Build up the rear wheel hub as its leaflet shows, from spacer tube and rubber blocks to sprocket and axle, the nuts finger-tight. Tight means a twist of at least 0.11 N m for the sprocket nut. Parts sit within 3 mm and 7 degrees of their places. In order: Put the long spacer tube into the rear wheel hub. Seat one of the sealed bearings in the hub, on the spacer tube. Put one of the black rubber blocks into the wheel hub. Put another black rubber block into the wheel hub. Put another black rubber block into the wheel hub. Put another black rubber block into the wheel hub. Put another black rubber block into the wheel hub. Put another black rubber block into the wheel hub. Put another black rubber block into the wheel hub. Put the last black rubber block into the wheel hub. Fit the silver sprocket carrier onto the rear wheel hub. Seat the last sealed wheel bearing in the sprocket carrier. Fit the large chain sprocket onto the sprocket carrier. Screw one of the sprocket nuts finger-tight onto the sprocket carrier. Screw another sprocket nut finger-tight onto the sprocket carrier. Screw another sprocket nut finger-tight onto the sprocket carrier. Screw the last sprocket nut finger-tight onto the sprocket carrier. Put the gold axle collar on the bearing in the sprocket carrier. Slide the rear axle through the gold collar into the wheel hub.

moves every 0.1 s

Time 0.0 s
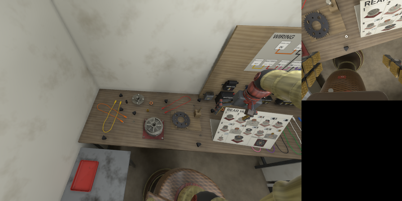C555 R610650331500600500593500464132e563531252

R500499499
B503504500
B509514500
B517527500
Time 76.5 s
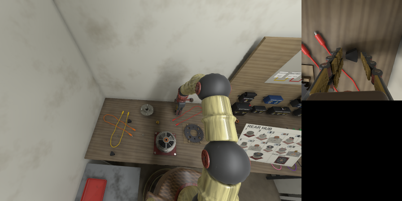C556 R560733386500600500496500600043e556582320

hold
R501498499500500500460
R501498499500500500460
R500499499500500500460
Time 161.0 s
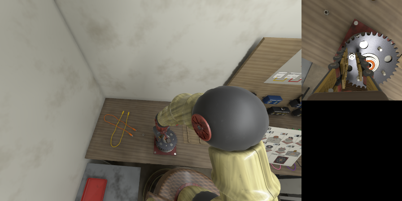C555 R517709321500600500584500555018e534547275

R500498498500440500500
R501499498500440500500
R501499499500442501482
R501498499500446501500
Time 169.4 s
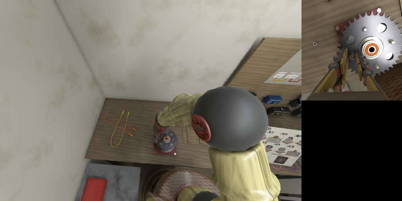C555 R517709321500600500595500470019e534547275

R501499498500441500500
R501499499500441501500
R501499499500441501500
R501498499500440500500
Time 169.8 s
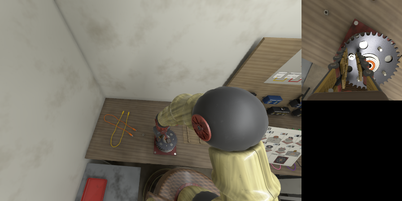C555 R517709320500600500584500555019e534547275

R500498499500440500500
R500498499500441500500
R500499499500442500481
R501499499500446501500
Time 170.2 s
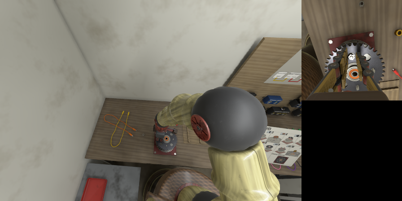C555 R517709321500600500511500599019e534548275

R501498498500453501500
R501498498500472500500
R500498499500490500500
hold
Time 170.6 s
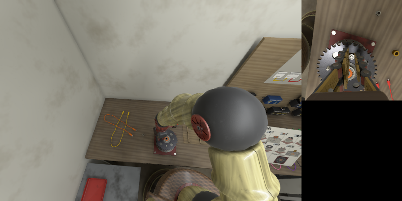C555 R517709320500600499476501597012e534548275

hold
hold
hold
R500498499501520500500
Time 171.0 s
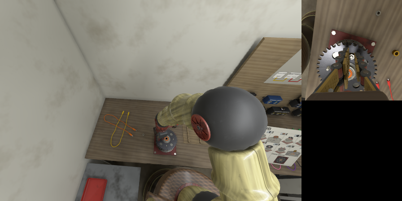C555 R517709321500600500480500598011e534548275

R500498499501540500500
R500498499500552500500
R500498499500557500500
R500498499500559500500
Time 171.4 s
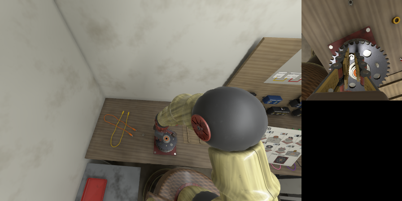C555 R517709321500600500555500584011e534548275

R500498499500560500500
R500498499500561500500
R500498499500560499500
R500498499500560499500
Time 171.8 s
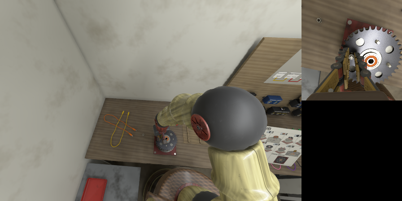C555 R517709321501600499599500510011e534548276

R500498499501560500500
R500498499501560500500
R500498499501560500500
R500498499501560500500
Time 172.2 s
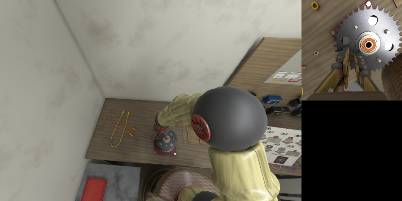C555 R517709320500600500570500429011e534548275

R500498499501560500500
R500498500500560500500
R500499500500559500510
R500499499501555500508
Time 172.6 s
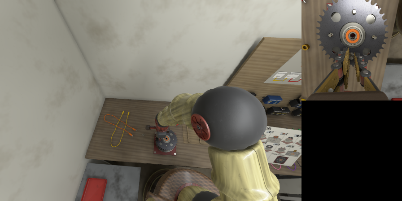C555 R517709321500600500490499401011e534548276

R500499499501547499500
R500498499500528500500
R500498499500507500500
R501499499500486500500
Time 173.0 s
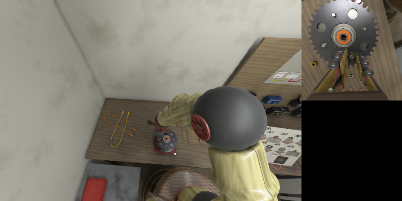C555 R517709321500600500460500408019e534548275

R501499498500469500500
R501498498500455501500
R501498498500446501500
R501499499500442500500
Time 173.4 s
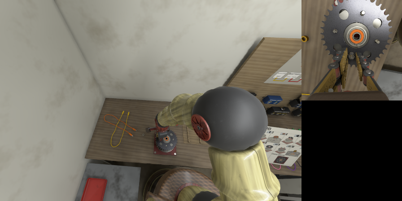C555 R517709320500600500529500404019e534548275

R500499499500442500500
R500498499500442501500
R501498498500442501500
R501498498500442500500
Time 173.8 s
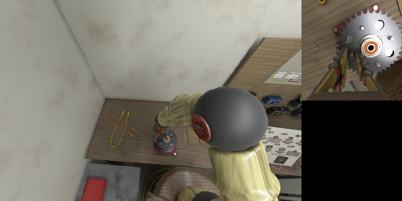C555 R517709320500600500592500460019e534548275

R501499499500443500481
R500499499500450500500
R501499499500461500500
R501498499500478500500
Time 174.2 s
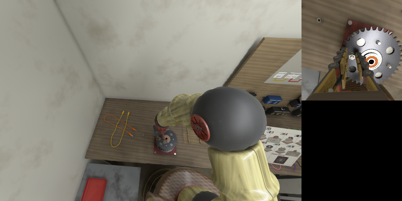C555 R517709321500600500597500526017e534548275

R501498499500492501500
hold
hold
hold
